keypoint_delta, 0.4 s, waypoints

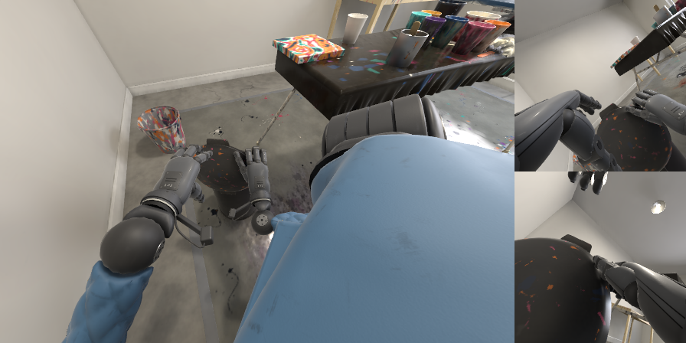R -25 471 402, -18 42 89, 7 -89 44, 0, tips 68 95 79, 27 81 105, 6 85 111, -16 79 105. L -138 354 257, 4 83 55, -5 55 -83, 96, tips 17 13 122, 29 -106 123, 6 -107 125, -18 -107 121. Camera 985, 0 79 61, 100 0 0

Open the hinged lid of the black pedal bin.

R519481484520480513520479510t499500500i500499499m500500500r500500500 L509507515498499503502497501
